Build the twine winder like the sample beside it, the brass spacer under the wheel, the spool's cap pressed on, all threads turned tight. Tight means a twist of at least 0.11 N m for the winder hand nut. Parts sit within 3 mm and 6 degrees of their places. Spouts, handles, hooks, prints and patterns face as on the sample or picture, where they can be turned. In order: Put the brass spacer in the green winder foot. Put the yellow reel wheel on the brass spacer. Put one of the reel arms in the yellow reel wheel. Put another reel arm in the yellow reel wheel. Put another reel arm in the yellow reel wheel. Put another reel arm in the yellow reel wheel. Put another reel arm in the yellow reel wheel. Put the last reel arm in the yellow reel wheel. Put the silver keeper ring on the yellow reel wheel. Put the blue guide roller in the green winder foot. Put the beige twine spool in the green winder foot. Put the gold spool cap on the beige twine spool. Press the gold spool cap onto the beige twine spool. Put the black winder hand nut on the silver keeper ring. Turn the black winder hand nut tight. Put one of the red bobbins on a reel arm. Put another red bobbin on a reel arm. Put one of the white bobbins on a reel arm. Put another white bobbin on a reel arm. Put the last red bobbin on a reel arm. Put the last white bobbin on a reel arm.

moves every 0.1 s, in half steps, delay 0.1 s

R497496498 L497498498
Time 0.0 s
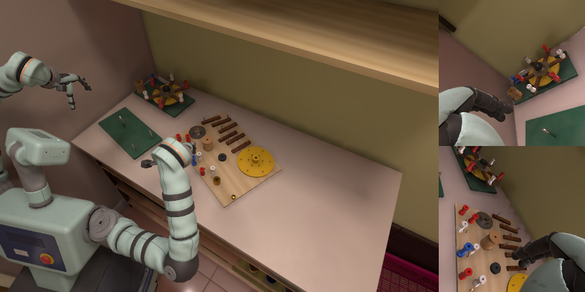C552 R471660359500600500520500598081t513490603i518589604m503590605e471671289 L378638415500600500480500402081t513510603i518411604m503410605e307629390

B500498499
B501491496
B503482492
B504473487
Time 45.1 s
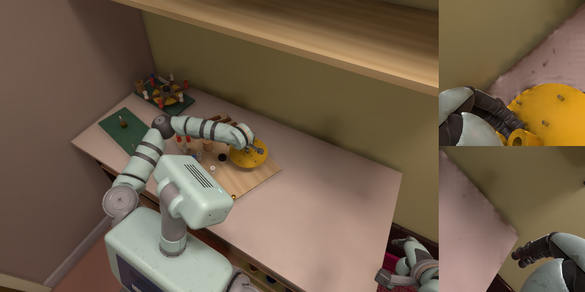C552 R592645283499600500553500585081t513490603i518589604m503590605e566654214 L523702408501600500467500406021t513478604i520444605m506444606e442666405

L383490542499490502500
L384490541499490502500
L384490541500492503500
L384490541500490503500
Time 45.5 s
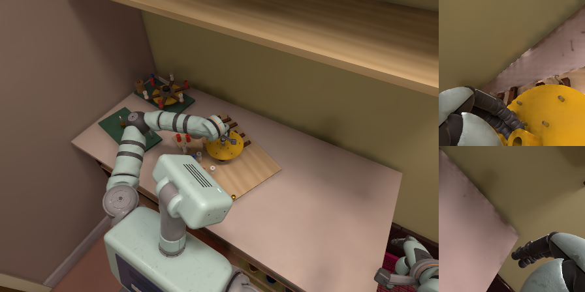C552 R592645283499600500553500585081t513490603i518589604m503590605e566654214 L501701416501600500472500404021t513478604i520444605m506444606e418665408

L384490541499490502500
L384492541500490500500
L383492540500490500500
L384490541499492502500
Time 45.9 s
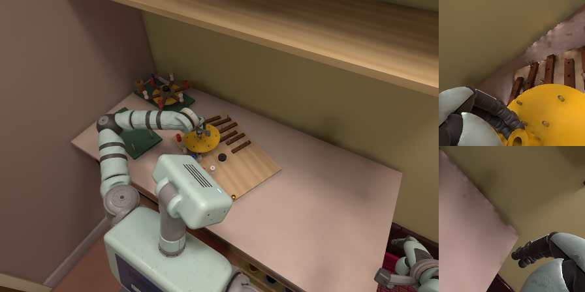C552 R592645283499600500553500585081t513490603i518589604m503590605e566654214 L476699425501600500479500402021t513478604i520444605m506444606e393663403

L386490539499492502500
L386490539502490501500
L387490540502490501500
L388490539499490502500
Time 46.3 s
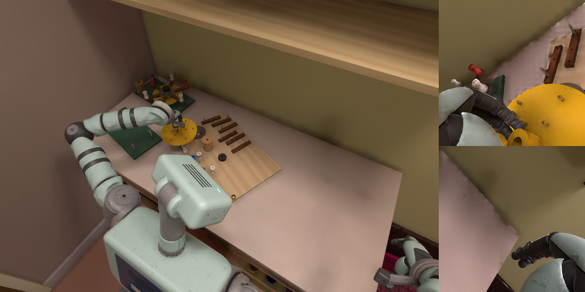C552 R591645283500600500553500585081t513490603i518589604m503590605e566654214 L447698435501600500486500401021t513478604i520444605m506444606e372659389

L386490539500490500500
L388490539500492500500
L388490539500492500500
L388490539502490501500
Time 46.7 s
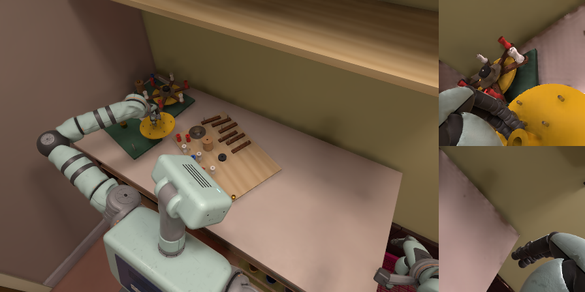C552 R591645283500600500553500585081t513490603i518589604m503590605e566654214 L425697442501600500492500400021t513478604i520444605m506444606e361652374

L387490538502490501500
L387490538499490502500e490498477
L391490538500492503500e491506488
L402492534502492501500
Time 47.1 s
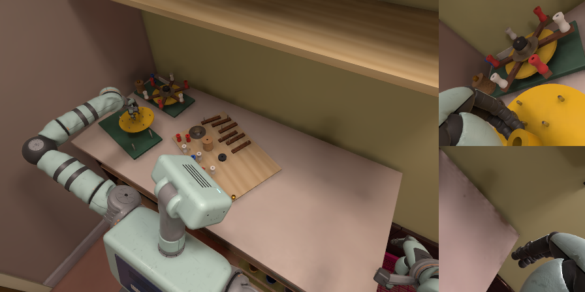C552 R591645283500600500553500585081t513490603i518589604m503590605e567654214 L397695452501600499500499400021t513478604i520444605m506444606e357649365

L418492526502492501500
L444496518
L464498511500498500500
L484498505
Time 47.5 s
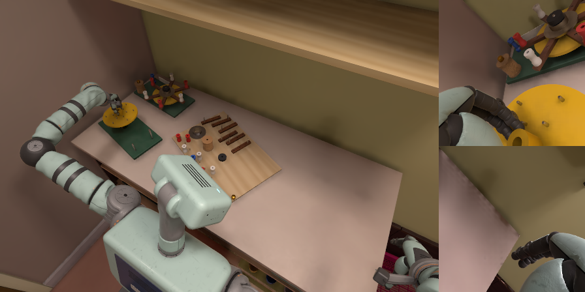C552 R591645283500600500553500585081t513490603i518589604m503590605e566654214 L378695458501600500505500400021t513478604i520444605m506444606e356649364

hold
Lt500483495m499510496
hold
hold
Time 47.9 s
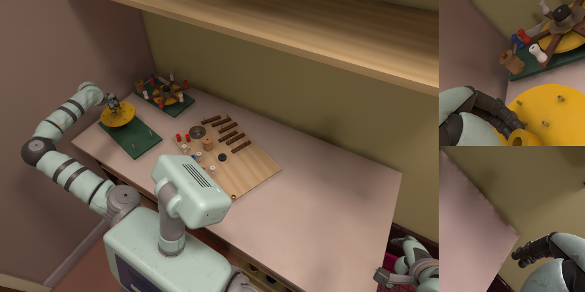C552 R591645283500600500553500585081t513490603i518589604m503590605e567654214 L376695459501600500506500400021t513478604i520444605m505444606e356650365

hold
L501496496
L502496497
hold
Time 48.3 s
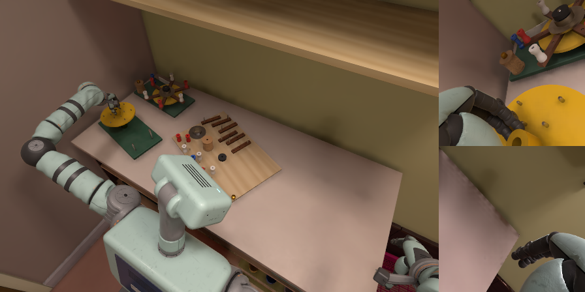C552 R591645283500600500553500585081t513490603i518589604m503590605e567654214 L376695459501600500506500400021t512478604i520445605m505444605e356649364

hold
hold
L501502498502500504500
L503508500504500505500
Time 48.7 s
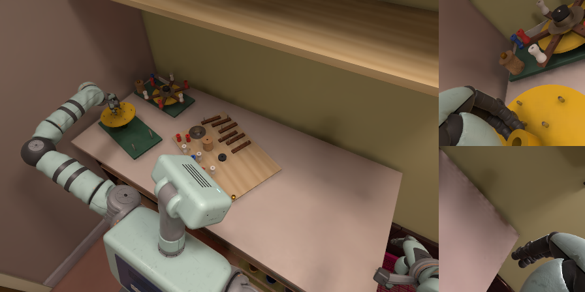C552 R591645283500600500553500585081t513490603i518589604m503590605e567654214 L377695459500600500506500400021t512478604i520445605m505444605e356650365

L501514498
L500520497
L500522497
L498522499
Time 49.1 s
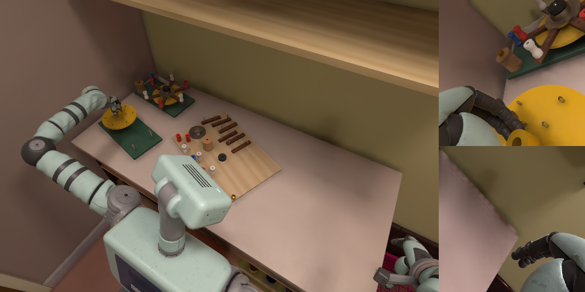C552 R591645283500600500553500585081t513490603i518589604m503590605e567654214 L377700459498600501506501400021t512478604i520445605m505444605e357649365

L498530499
L501538498
L501532498
L500520497
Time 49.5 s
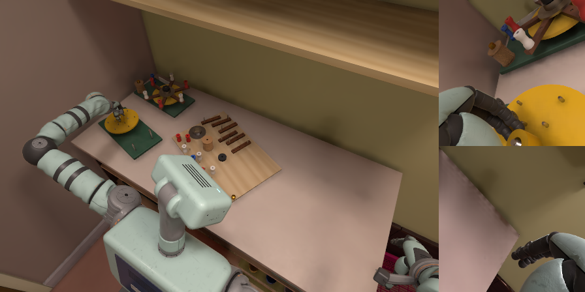C552 R591645283500600500553500585081t513490603i518589604m503590605e567654214 L377708460498600501506501400021t512478604i520445605m505444605e357650366

L500508497
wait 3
Lt501491498i500504499m500505498
Lt500499500i500499500m500501500
Lt500501500m500499500
Lt500501500i500498500m500498500
